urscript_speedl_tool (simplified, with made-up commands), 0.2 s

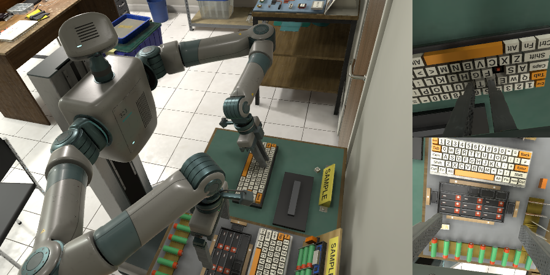R -72 756 397, 0 100 0, -34 0 -94, 128. L 93 924 779, 32 94 -11, 34 0 94, 22. Base. Camera 972, -9 70 71, 99 13 0

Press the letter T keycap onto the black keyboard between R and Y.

right: speedl(in_tool([0.000, 0.000, 0.000, 0.00, 0.00, 0.00]), a=5)
right: rq_move(0)
left: speedl(in_tool([0.003, 0.003, -0.005, 0.01, 0.71, -0.01]), a=5)
left: rq_move(211)
set_base([0.000, 0.000, 0.00])
